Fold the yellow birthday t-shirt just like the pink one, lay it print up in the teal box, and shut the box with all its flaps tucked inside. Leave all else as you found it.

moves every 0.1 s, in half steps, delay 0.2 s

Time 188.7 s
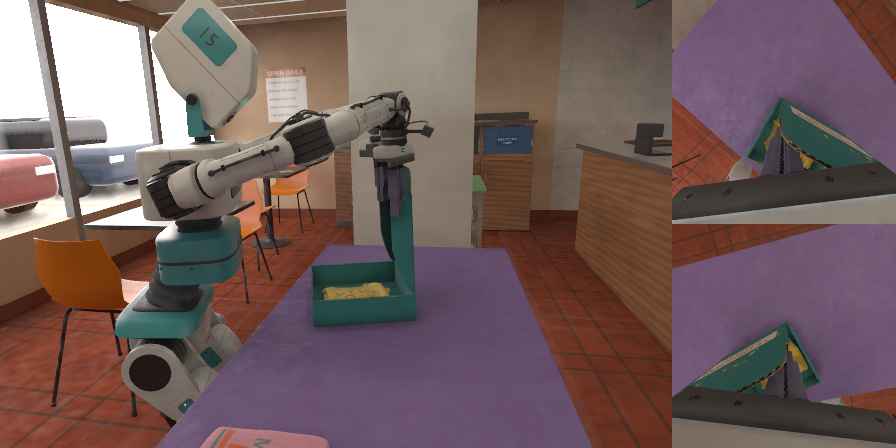C514 R536566533503600500442502418002e486515477 L532566586503600500569498428002e473513633

R502500506500508498500 L502500494500492498500
hold
hold
R500500504500498500500
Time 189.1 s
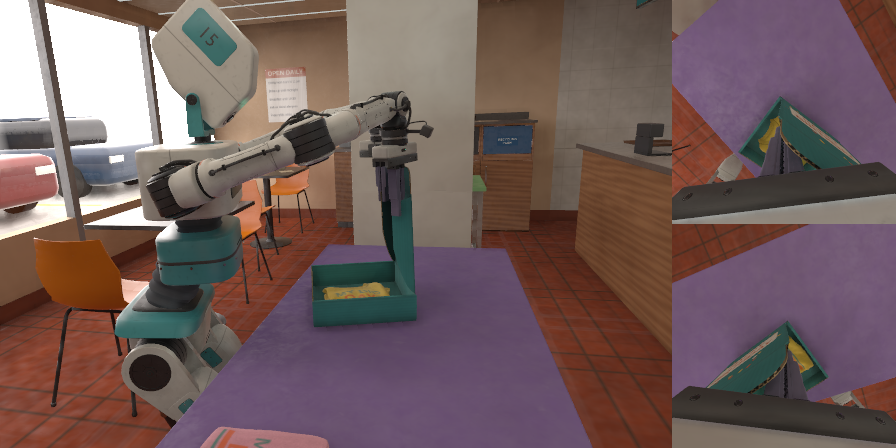C514 R536566534503600500434503425002e487515478 L532566585504600500576497435002e473512632

R500500502500496500500 L500500498500504500500
R498500500500490500500 L498500498500510500500
R496500498500484500500 L496500500500516500500
R494500496498476500500 L494500504502524500500
R492500494498468500500 L492500506502532500500
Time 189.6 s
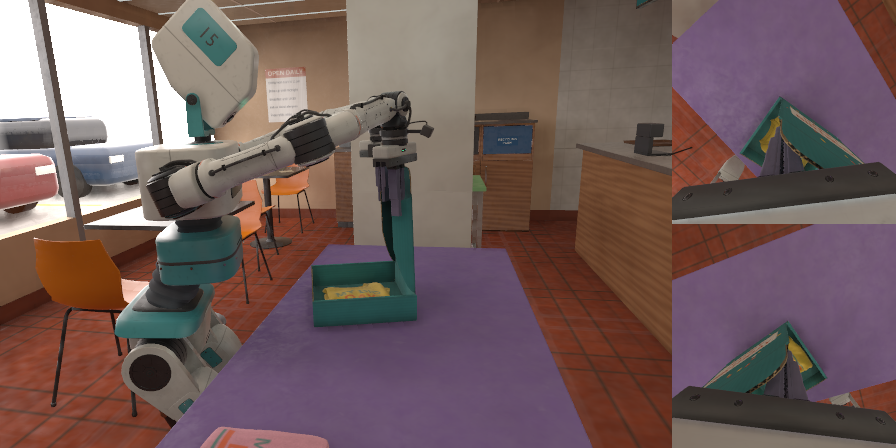C514 R536566534503600500438502422002e487515478 L532566585504600500574498432002e473512632

R492500492498464500500 L492500508502536500500
R494500490498464500500 L492500508502538500500
R494500490498464500500 L492500508502536500500
R496500490498466500514 L494500508500534500515
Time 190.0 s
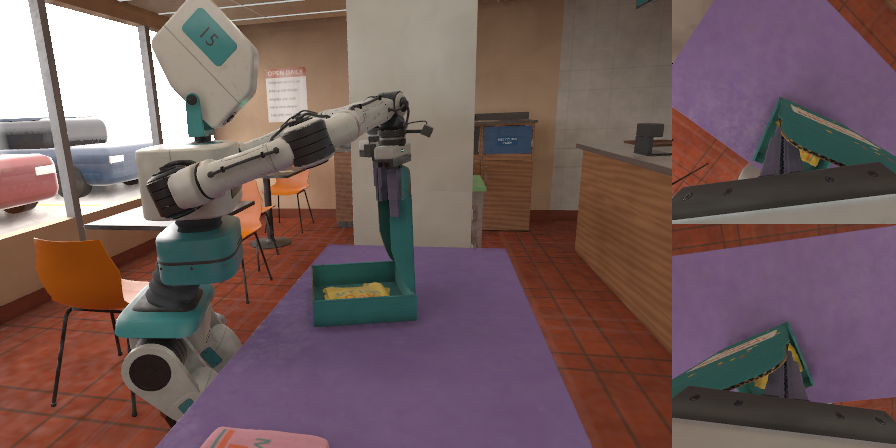C514 R535566532504600500460502408002e486516474 L530566587504600500553498415002e472513635

R496500492500470500510e498496490 L494500508500530500510
R498500492500474500522 L496500506502526500522
R498500494498480500500 L498500506502518500500
R498502496498488502517 L498500504500512502515
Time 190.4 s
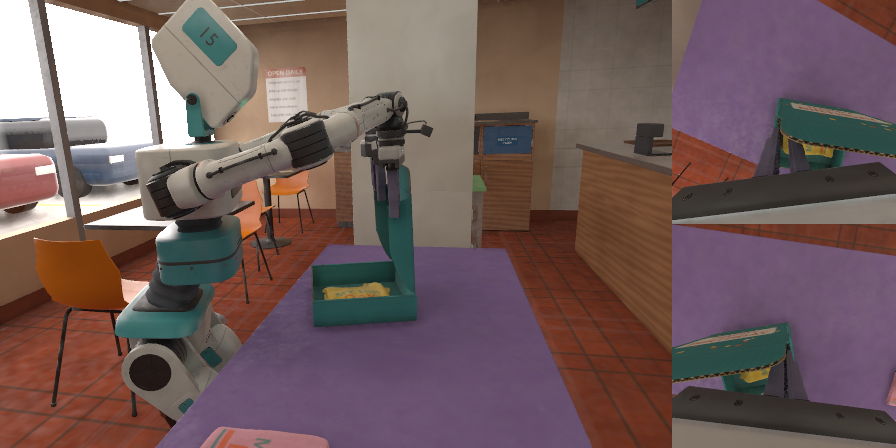C514 R534566530504600501481501402015e486515472 L529566589504600500533499406017e471513637

R500500498500492500500 L498500504500508502500
R500500498 L500500502500504500500
R500500498500498500500
L500500500
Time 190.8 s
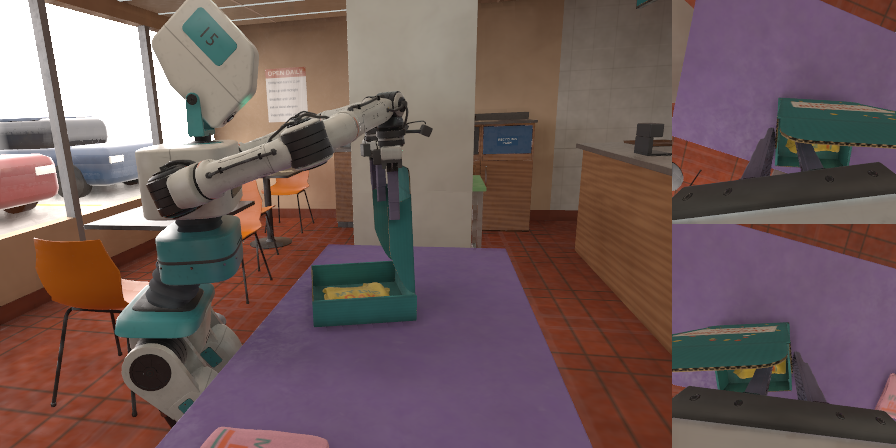C514 R534566529504600500488501401032e486516471 L529566590503600500527500404032e471514638

hold
hold
R502486490500496502500 L498486510500504502500
R502472480500490504500 L498470518500508504500
R500466480500488504503 L498464518500510504500
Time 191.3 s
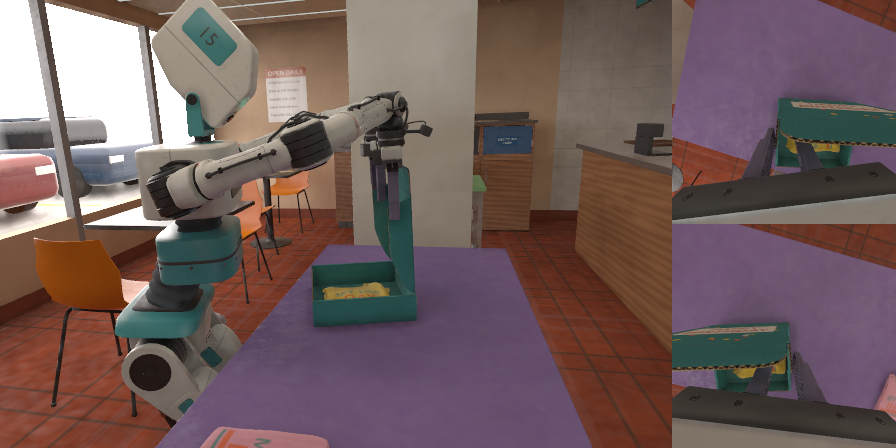C514 R534566529504600500489501401032e486516471 L529566590504600500527499404032e471514638

R500466486500488504500 L498466516500510504500
R498462494500484504500 L498466516496508502500
R496460502502478502504 L498464514494508500497
R494462506504476500500e490474504 L498468512494510500500
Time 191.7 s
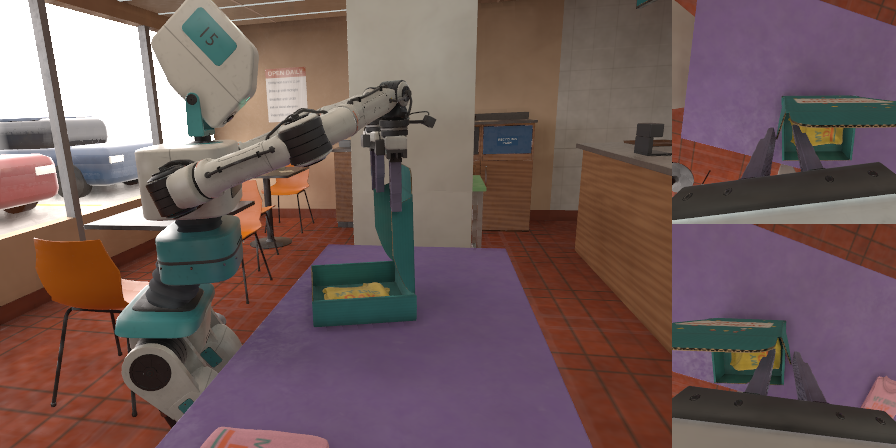C514 R534559525501600501497501400032e485513471 L529559594501600500520500402032e470511637

R492464506504476498500e488466504 L500476510494510500496
R496464508506472498500e490478502 L500488514494506500500
R498466512508466498500e494488504 L498496518494502498497
R498466514508464496500 L498502520494502498500
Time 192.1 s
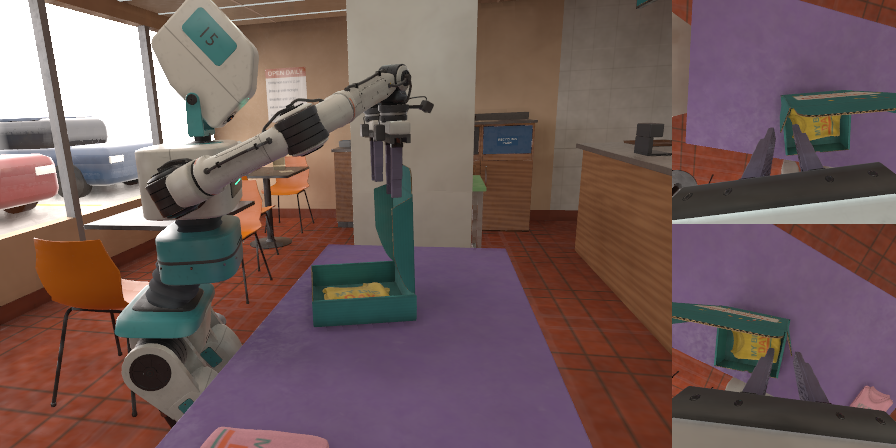C514 R532550526500600504518504402036e483507473 L528552597500600495512495401028e469510640

R498468516508464496503 L498502522494504500500
R500468518510464498500 L498502524494502500500
R502470520510466498500 L498504524494502500496
R500474522508466496500 L498504522494502500500
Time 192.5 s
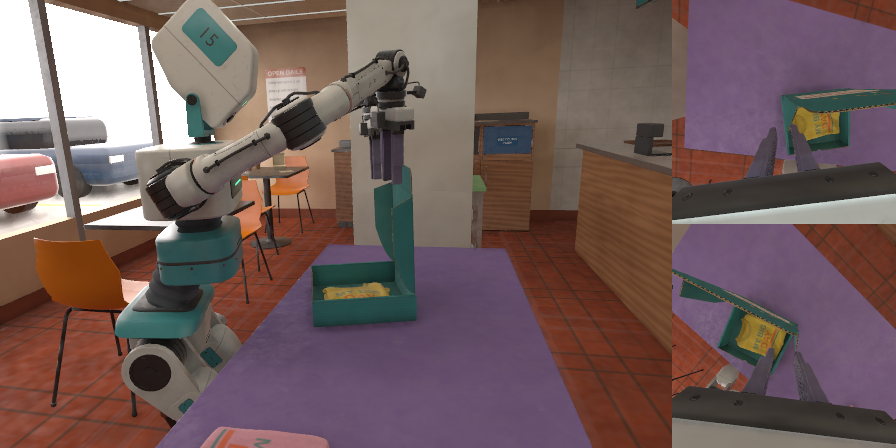C514 R532542529501599511545509411036e482506475 L528552602501599490510490401025e466511645

R500478522508464496500 L500504520494502498500
R502480522510464496500 L500504516494504498500
R504486524510466496500 L500504512494502500497
R504490524508470494500 L500506506494502500500
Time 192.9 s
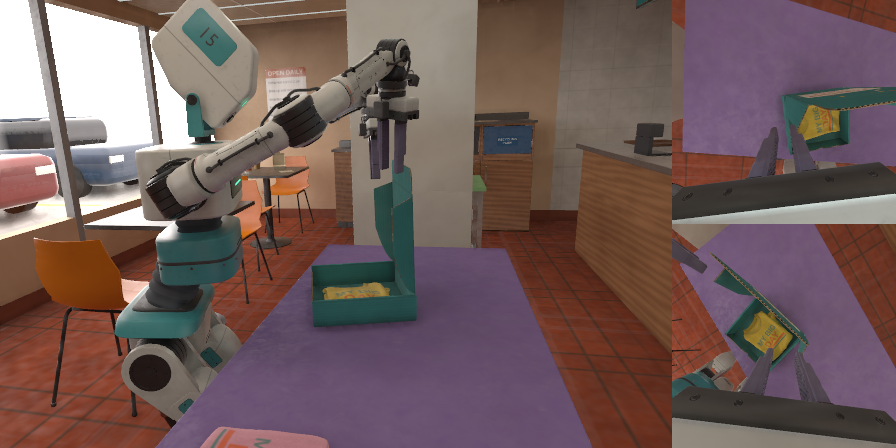C514 R532537533499599517565513425039e483505478 L528553606502599486509486401021e465513649

R504494522506472492500 L500506504
R506494524506472490500 L500506504498500500500
R508494524506472490500 L500508502498500500500
R508494526506474490500 L500512502496500500500
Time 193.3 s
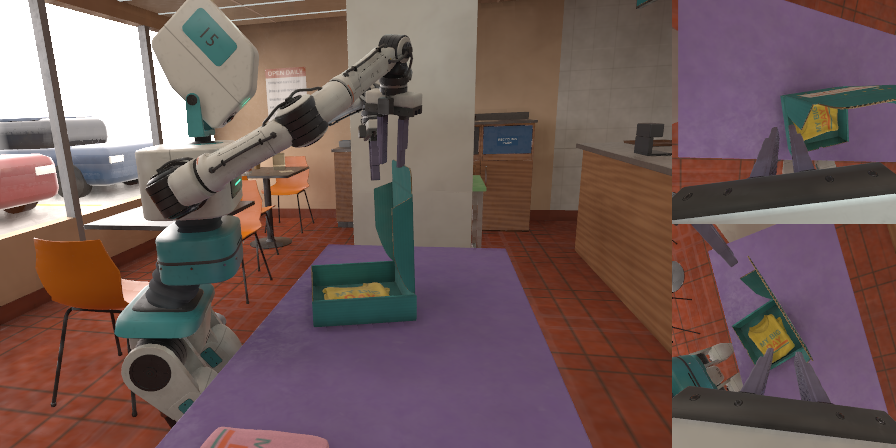C514 R533534539499597523582514444039e483505482 L528554608501598482507482402018e464514651

R510496528508474490500e500496512 L500514502496500500497
R510496530508472492500 L500516502496500500500
R510496530506472492500 L500516502
R510496532506474490500 L500516502498500500500
